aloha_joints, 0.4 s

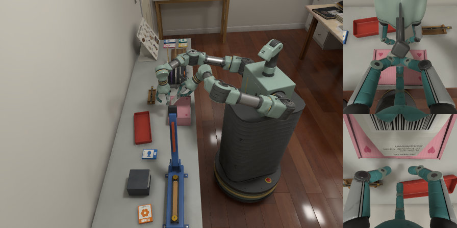R joints 100 29 -93 66 -122 117 135, 612 -228 132, 0 0 -100, 73 69 0, 44, tips 0 -30 146, 26 15 146, -26 15 146. L joints 112 -10 -99 94 -141 90 9, 515 -198 190, 67 -20 -72, 10 -93 35, 2, tips 0 9 145, 7 -4 145, -9 -5 145. Torso joints 263. Base. Camera 784 979 1175, -12 -71 -69, -97 23 -7
[1.954, -0.171, -1.728, 1.647, -2.466, 1.570, 0.148, 0.01, 0.000, 0.009, 0.145, 0.007, -0.004, 0.145, -0.009, -0.005, 0.145, 1.745, 0.508, -1.628, 1.153, -2.127, 2.037, 2.348, 0.31, 0.000, -0.030, 0.146, 0.026, 0.015, 0.146, -0.026, 0.015, 0.146, 0.263, 0.000, 0.000, 0.000]

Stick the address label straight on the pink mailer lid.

[1.927, -0.191, -1.744, 1.636, -2.486, 1.567, 0.176, 0.00, 0.000, 0.007, 0.145, 0.005, -0.003, 0.144, -0.007, -0.004, 0.144, 1.743, 0.509, -1.627, 1.154, -2.127, 2.035, 2.348, 0.31, 0.000, -0.030, 0.147, 0.027, 0.015, 0.147, -0.026, 0.015, 0.146, 0.263, 0.000, 0.000, 0.000]
